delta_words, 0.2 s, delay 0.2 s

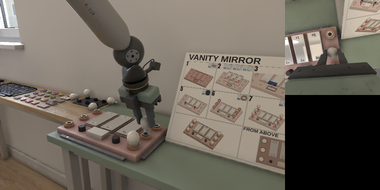R 7 264 577, 18 95 25, 80 0 -60, 33. Base. Camera 1061, 0 30 95, 100 1 0

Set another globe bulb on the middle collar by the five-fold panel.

R left 1 down 15 tipaway 0 close 5 B500500500
